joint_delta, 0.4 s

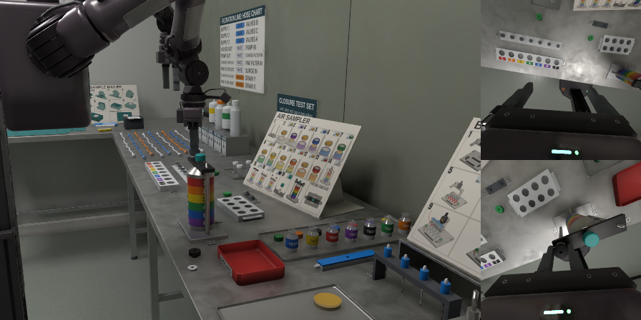R joints 124 19 -123 117 -57 19 27, 400 -57 212, 0 0 -100, -39 -92 0, 26. L joints -22 138 34 113 -72 41 144, 435 271 366, 0 0 -100, 0 -100 0, 110. Torso joints 837. Base. Camera 22 -1150 454, 42 88 -23, 90 -43 1

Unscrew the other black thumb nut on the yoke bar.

R555463440509577524021490 L499499500501501498501500 T501 B500500500
